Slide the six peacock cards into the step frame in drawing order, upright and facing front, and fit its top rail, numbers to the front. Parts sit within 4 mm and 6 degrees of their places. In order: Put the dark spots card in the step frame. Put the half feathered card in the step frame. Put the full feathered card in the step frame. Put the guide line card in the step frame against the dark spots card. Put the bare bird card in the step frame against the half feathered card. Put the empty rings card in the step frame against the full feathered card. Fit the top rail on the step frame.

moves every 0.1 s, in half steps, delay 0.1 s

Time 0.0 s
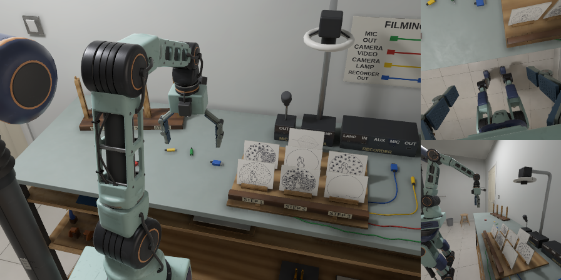C538 R473690487499600500598501481138e451587409

hold
B505498500
B518494500
B533490500
B542487500
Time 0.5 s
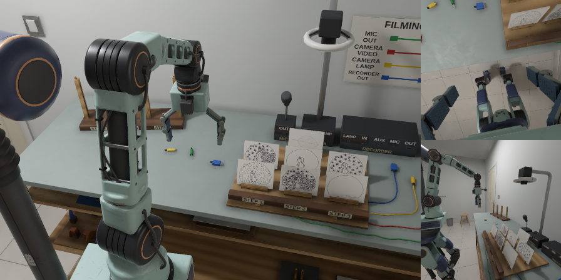C538 R475690491499600500598501481138e453587411

B543486500
B535488500
B520493500
hold
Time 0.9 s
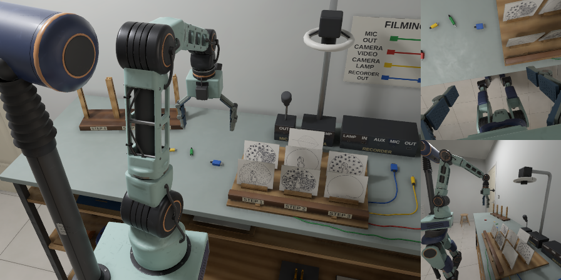C538 R485690508499600499598501481138e462587428

hold
hold
hold
hold
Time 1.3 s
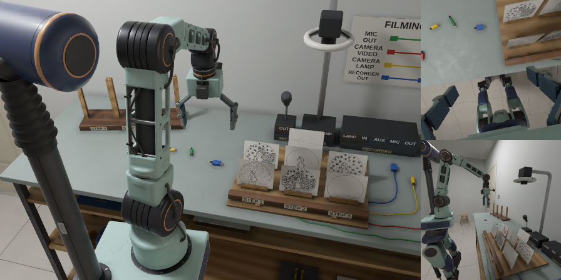C538 R484690507499600500598501481138e462587429

hold
R482510526506500499494
R463522555512498499486
R450530575516496497500
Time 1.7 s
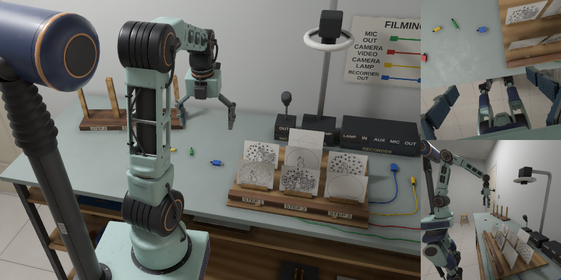C538 R483691509499600501598501481136e462587429

R445532581518496496489
R443530581518498498500
R443532583520498498489
R443532585520496498500
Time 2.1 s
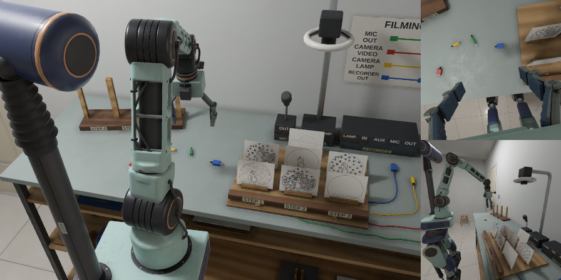C538 R471698526501599513598501483116e463589438

R441532585520496498489
R441530585520496498500
R441532583520496498489
R443532585520496498500
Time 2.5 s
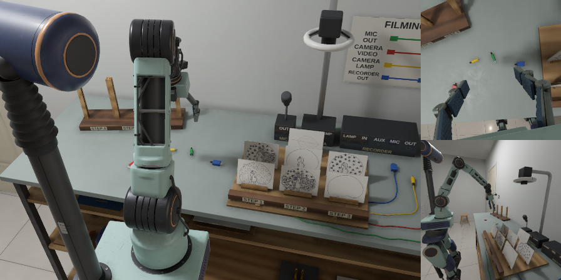C538 R457706547502596528599502486097e462594450

R443532583520498498490
R443530583520498498500
R443530583522496496490
R443530585522496496500
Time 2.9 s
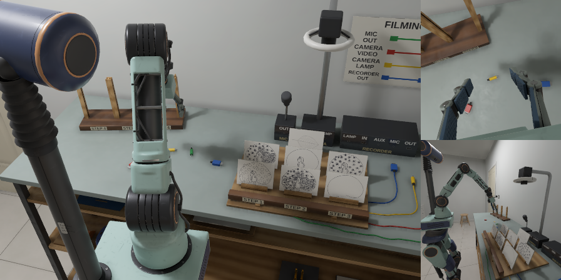C538 R445713565504592540599502488081e456600462

R443532585520496498489
R443532585520496498500
R443532583520498498489
R441530583520498498500
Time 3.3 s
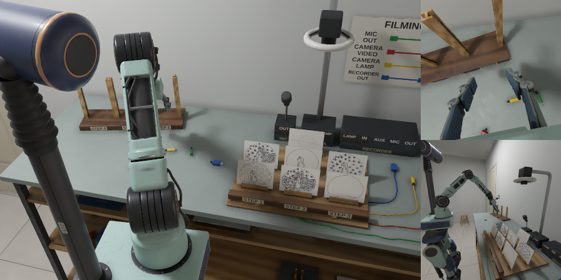C538 R433720584504585552600501490065e446610473

R441530585520496496490
R447532585520496496500
R451532579520498498500
R467532563514498499500
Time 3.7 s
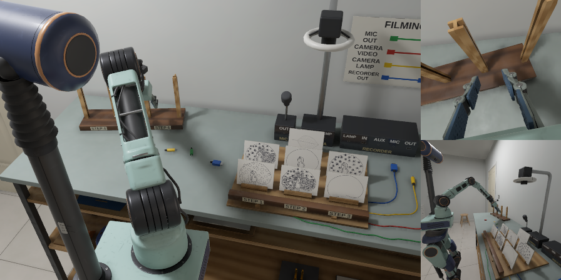C538 R421727602505578563600500492050e434624483

R486528543
R500516522504500500500
R501506508
hold
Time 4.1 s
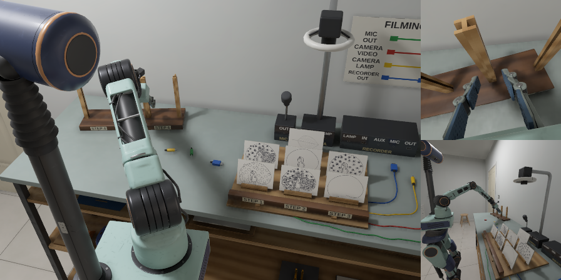C538 R417733610505575566600500493050e430635488

R502500500
hold
hold
R499518512
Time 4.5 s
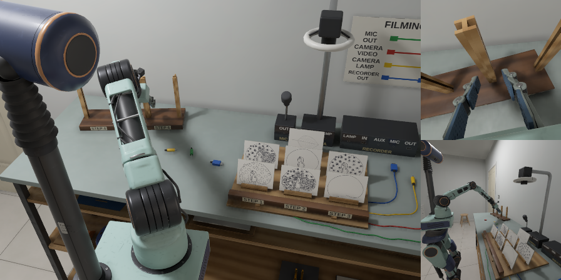C538 R417733610505574567600500493050e429635488

R498534524500500500495
R499544532
R501540536500498500493
R503536532
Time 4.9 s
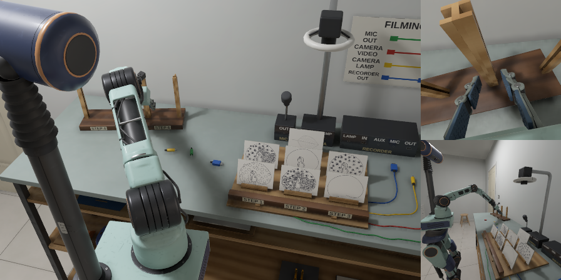C538 R417739614505575566600500493046e430643492

R502530528502500500500
R499518516
hold
hold
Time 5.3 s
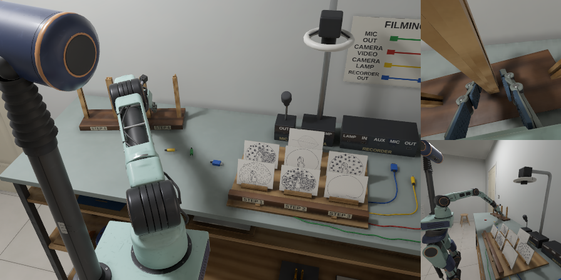C538 R417745620505574567600500493042e432654496

R500500500500500500460
R500500500500500500460
R500500500500500500460
hold
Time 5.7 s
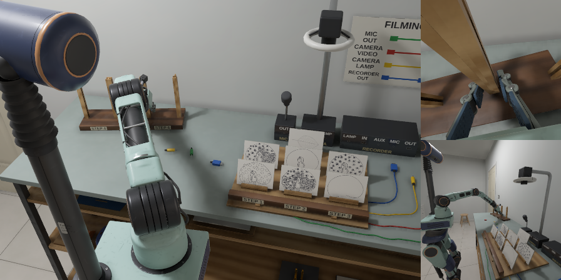C538 R418745620505574567600500493025e432654496

hold
hold
hold
hold
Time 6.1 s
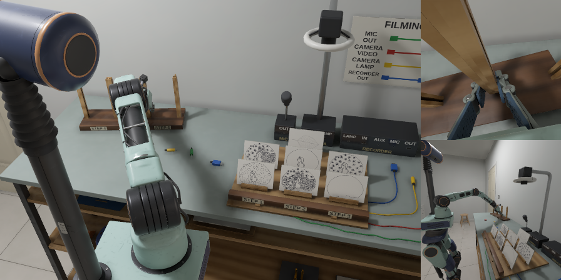C538 R417745620505574567600500493022e432654496

R499500486500504500500
R498500474500510500500
R497500460498514500500
R494500454496514500500
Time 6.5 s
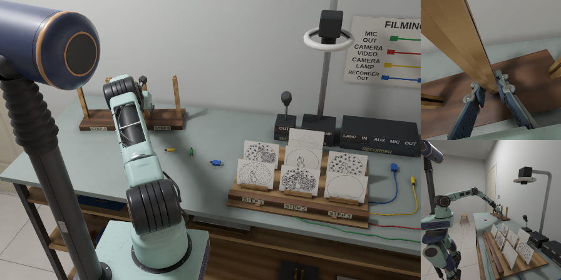C538 R417745618507573568599500489022e429652494

R492500458496514498500
R491500465496514498500
R489500463496516500500
R487500463496516500500
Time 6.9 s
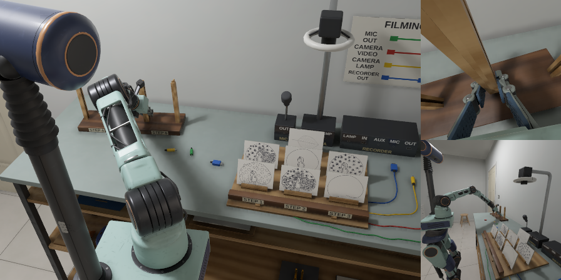C538 R417745612512573567598501481022e420648490

R487500469496514498500
R490498473498512498500
hold
hold
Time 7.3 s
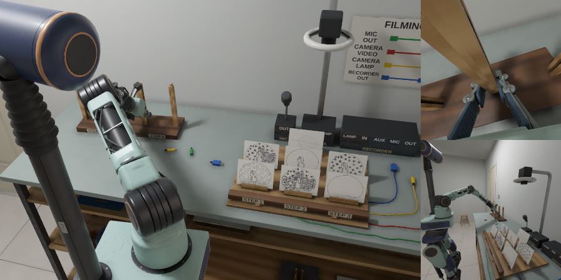C538 R416745607517573566596501473023e415646487

hold
R493498493498504498527
hold
R494498495
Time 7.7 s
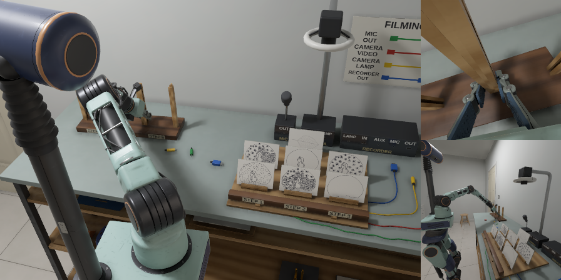C538 R415745606518574565596501472028e414646487

hold
hold
hold
R500496496500500500505
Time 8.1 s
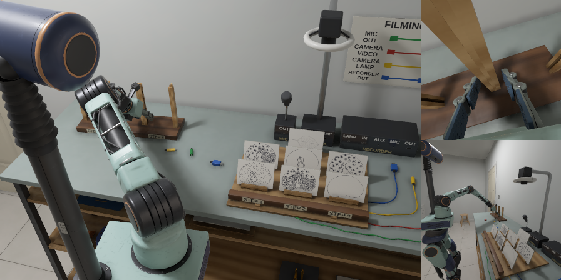C538 R415745605519574564596500471050e414647486

R494482482
R489462467498500500510
R486446451494500501500
R485442445488502503500
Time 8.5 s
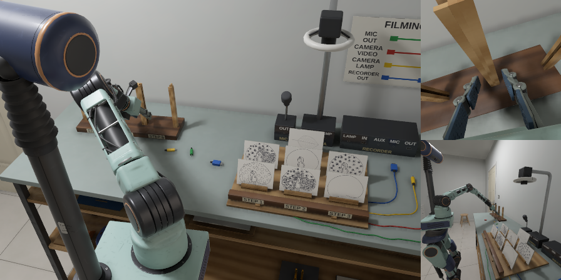C538 R413739601519575564596500471050e412641483

R486454451478502506500e547440492
R488468459469500509500
R493472464465500509500
R489472465465500509500
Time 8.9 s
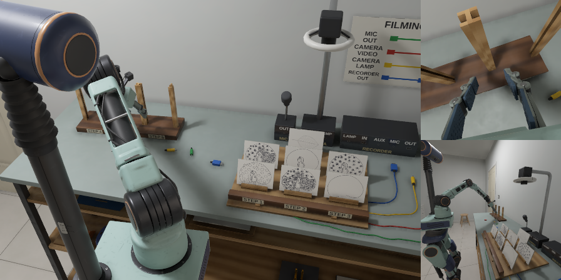C538 R410731591516583553596500471060e420628481

R489480471471500509500
R494486480479500508500
R497494490
hold
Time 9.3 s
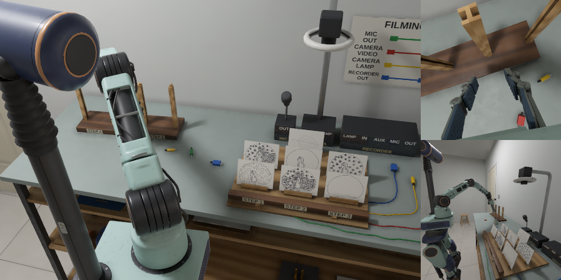C538 R408726585511593534596500471060e429628483

hold
hold
hold
hold
B502499500
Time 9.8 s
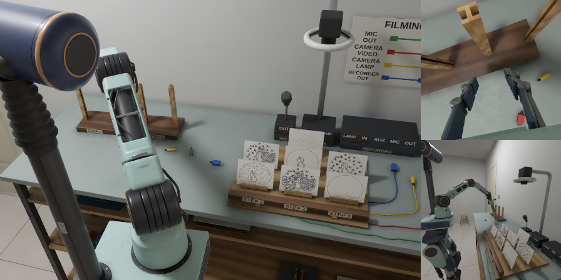C538 R408725585510594533596500471060e429628484

B504498500
B506497500
B507497500
B508496500
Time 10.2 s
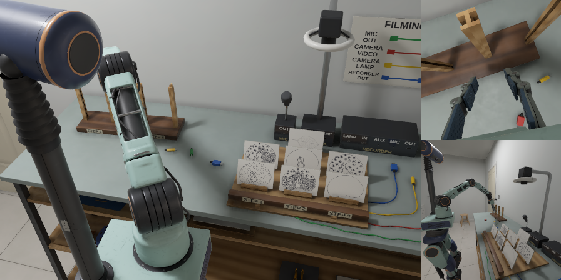C538 R410725586510594533596500471060e430628485

B508496500
B508496500
B509496500
B509496500
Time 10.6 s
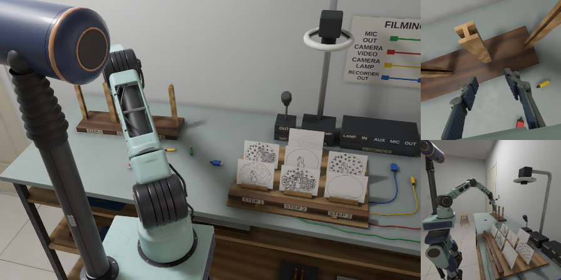C538 R412725589510594533596500471060e432628488

B508496500
B507496500
B506497500
B505498500
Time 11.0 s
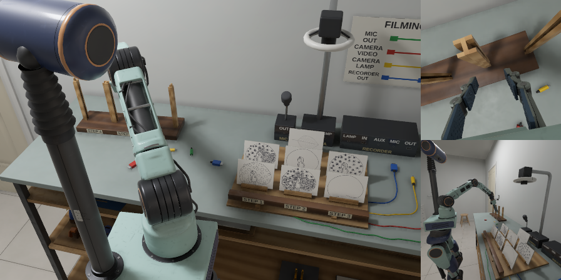C538 R414725592510594533596500471060e435628491

hold
B501499500
hold
hold
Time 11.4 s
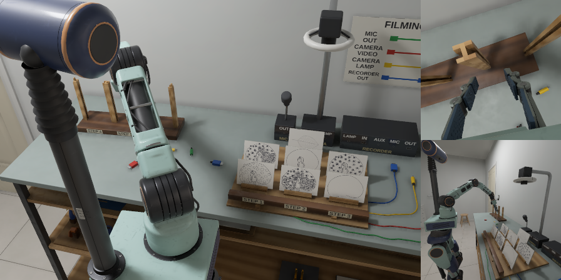C538 R415725593510594533596500471060e436628493

B501500500
B502499500
B503499500
B503499500
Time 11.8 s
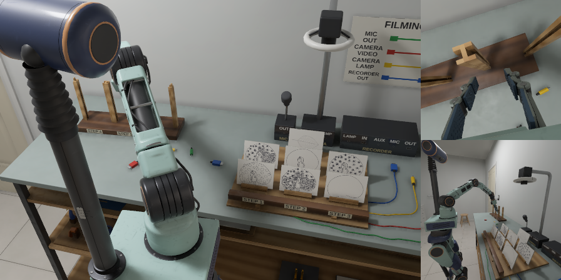C538 R415725594510594533596500471060e436628493

B503498500
B504498500
B504498500
B504498500
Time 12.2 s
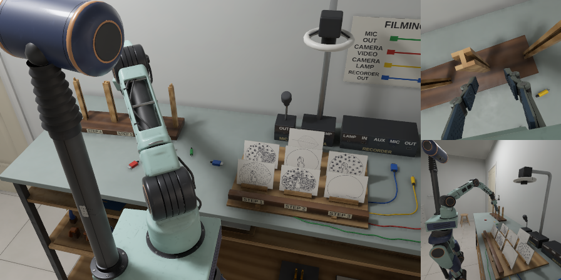C538 R417725595510594533596500471060e437628494

B504498500
B505498500
B505498500
B505498500
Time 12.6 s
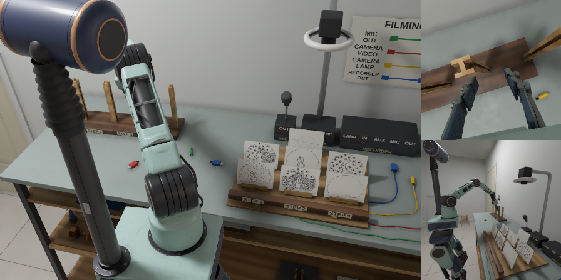C538 R418725597510594533596500471060e438628496

B504498500
B504498500
B504497500
B505497500
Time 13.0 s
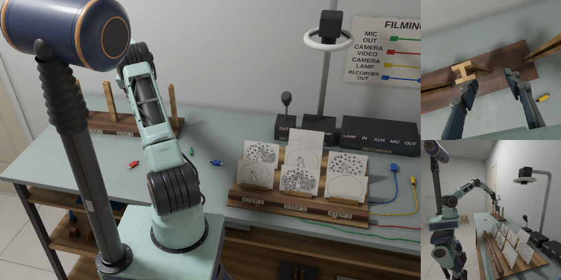C538 R418725598510594533596500472060e439628498

B504498500
B504499500
B503499500
B503498500
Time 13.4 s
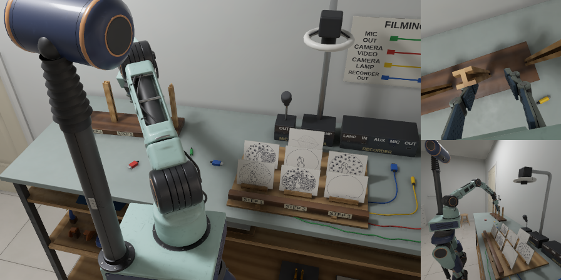C538 R419725600509594533596501472060e441628499

B502498500
B502499500
hold
hold
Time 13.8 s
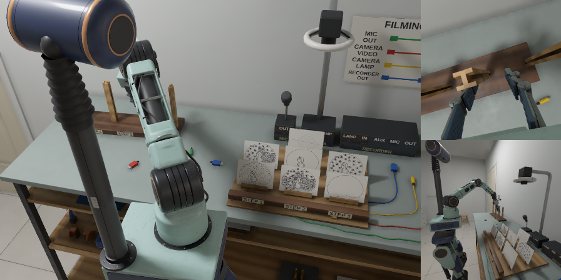C538 R419725600508594533596501473061e442627500

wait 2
R509500489498504500497
R520498474494508501500
R538498451490514499495
R562496430486522499500
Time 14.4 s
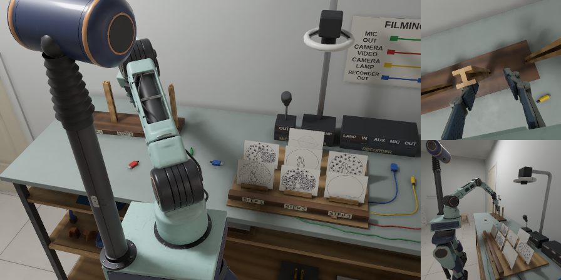C538 R418725599508595531596502471060e442626499

R575494413482528500493
R572490405482528500491
R562492404480528500500
R564494408478530502496
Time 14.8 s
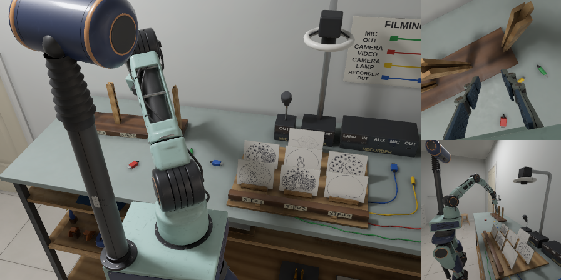C538 R432724581512597520589498455046e446616492

R577492413478534502500
R583492421480534500500
R591492432480534500500
R596492444480534502500
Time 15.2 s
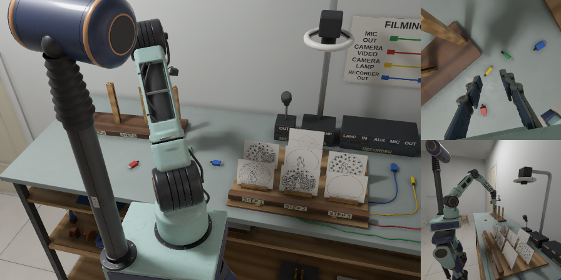C538 R447722563513599503576491436042e453608486

R604492453482536502500
R605492463484534499500
R608492469484534499500
R608492473484534499500
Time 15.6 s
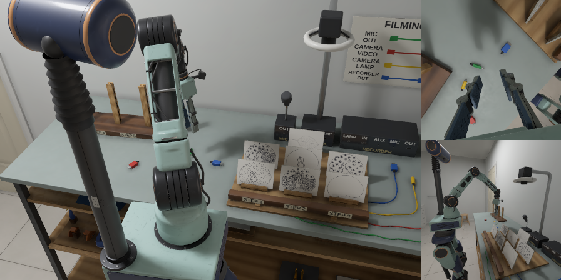C538 R469720553511599487558483420042e461606486

R608494475484530499500
R606496477484528499500
R606500477486526499500
R608502477486522499500
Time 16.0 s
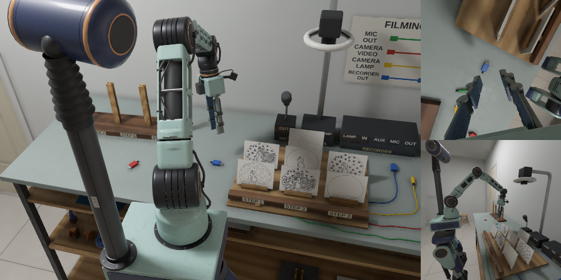C538 R493719547506596474538473411042e471609490

R608502477486520497500
R608502477486520497500
R608502477486518497500
R608504477486518497500
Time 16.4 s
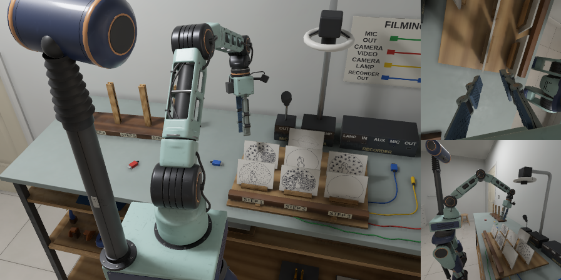C538 R516719542501593463523463410042e482617495

R607504479486518499500
R606504477488520499500
R606506477492520497500
R606506477494518495500
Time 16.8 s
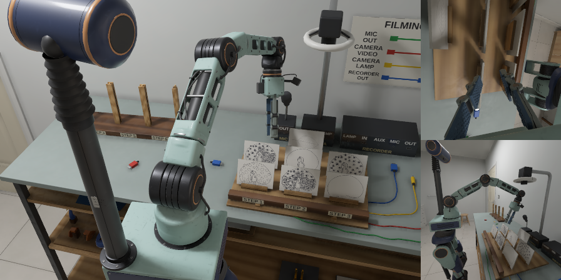C538 R540720537495588453510454412042e496630500

R603508479499516494500
R595510480503516494500
R585508481505514494500
R579508483505512494500
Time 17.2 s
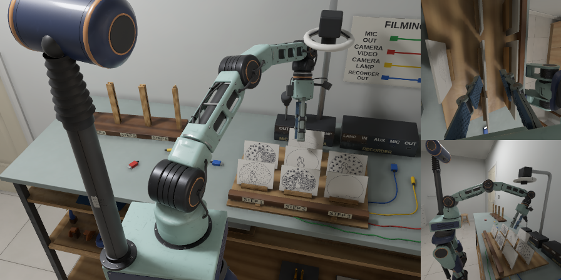C538 R563721532492588453496453412042e511643500

R575508486507512491500
R573510484509512491500
R572508478511512493500
R574508470512512495500
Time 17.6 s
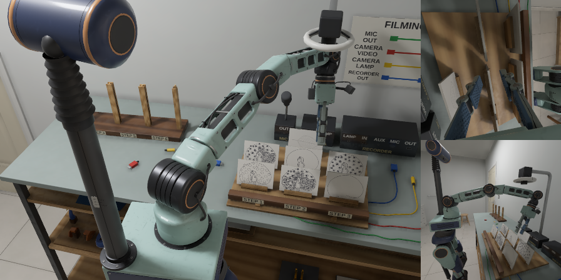C538 R579723528492591458485458411042e522652495

R571506464516510495500
R563506460518510494500
R549500464516508497500
R536502471512506497500
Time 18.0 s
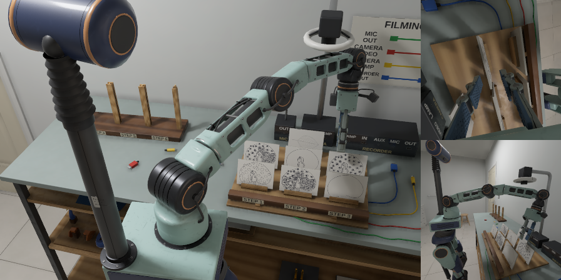C538 R594725520492595469476468408042e530652488

R519502484508504497500
hold
hold
hold
